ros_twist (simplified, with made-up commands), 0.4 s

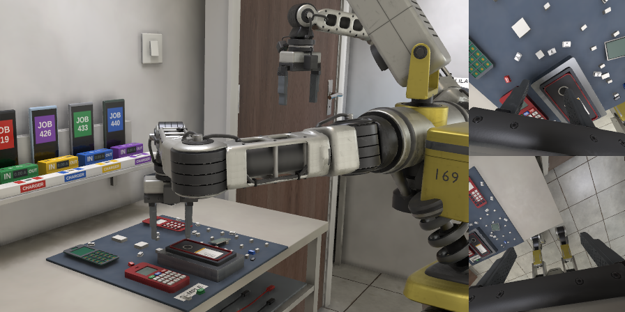R 401 -44 332, 0 0 -100, 0 -100 0, 110. L 388 373 70, 0 0 -100, -57 -82 0, 60. Base. Camera -486 1020 466, 71 -67 -20, -68 -73 2

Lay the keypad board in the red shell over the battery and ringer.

right_twist: {linear: {x: 0.000, y: 0.000, z: 0.000}, angular: {x: 0.00, y: 0.00, z: 0.00}}
right_gripper: {position: 0.110}
left_twist: {linear: {x: 0.169, y: 0.179, z: -0.004}, angular: {x: -0.01, y: -0.02, z: 1.20}}
left_gripper: {position: 0.060}
cmd_vel: {linear: {x: 0.000, y: 0.000}, angular: {z: 0.000}}
